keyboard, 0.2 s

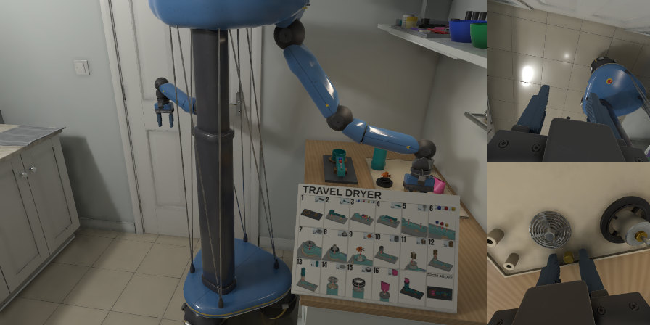R 644 704 1121, -4 98 -17, 98 0 -21, 31. L -435 616 1845, 0 100 0, 99 0 -17, 56. Base. Camera 1547, 0 42 91, 100 0 0

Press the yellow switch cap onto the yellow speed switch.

R> x29
